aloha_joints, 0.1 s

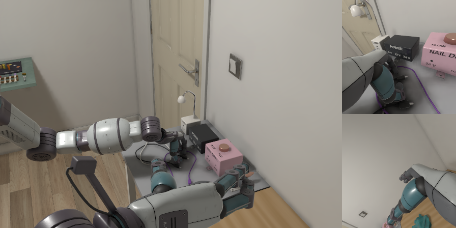R joints 33 68 3 121 -95 44 -101, 627 -307 613, 30 92 -26, 95 -31 2, 119, tips 21 -14 152, 30 130 154, 6 130 155. L joints 22 30 -3 91 3 -70 77, 706 505 2, 30 -17 -94, -43 -90 2, 20, tips 23 -31 135, 25 -87 137, 8 -55 93. Torso joints 550. Base. Camera 540 -753 994, 8 85 -51, 99 -10 -1
[0.376, 0.531, -0.054, 1.584, 0.058, -1.216, 1.349, 0.17, 0.023, -0.031, 0.135, 0.025, -0.087, 0.137, 0.008, -0.055, 0.093, 0.576, 1.187, 0.057, 2.119, -1.654, 0.769, -1.759, 1.00, 0.021, -0.014, 0.152, 0.030, 0.130, 0.154, 0.006, 0.130, 0.155, 0.550, 0.000, 0.000, 0.000]

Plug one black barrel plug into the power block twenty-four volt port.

[0.377, 0.528, -0.055, 1.574, 0.059, -1.208, 1.349, 0.16, 0.024, -0.032, 0.134, 0.025, -0.087, 0.138, 0.009, -0.055, 0.093, 0.580, 1.186, 0.051, 2.118, -1.656, 0.769, -1.758, 1.00, 0.021, -0.014, 0.152, 0.030, 0.130, 0.154, 0.006, 0.130, 0.155, 0.550, 0.000, 0.000, 0.000]
